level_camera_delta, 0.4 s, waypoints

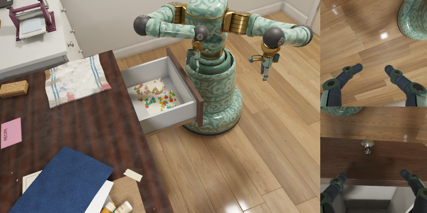R 63 805 917, -23 97 -11, 45 1 -90, 67, tips 0 -39 96, 0 39 97. L 323 713 735, 0 100 0, 10 0 100, 27, tips 0 19 97, 0 -19 97. Camera 1528, -8 76 65, 99 10 0

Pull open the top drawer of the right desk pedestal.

R434489467511498476503t500499500i500502500 L500500500500500500501t500500500i500500500
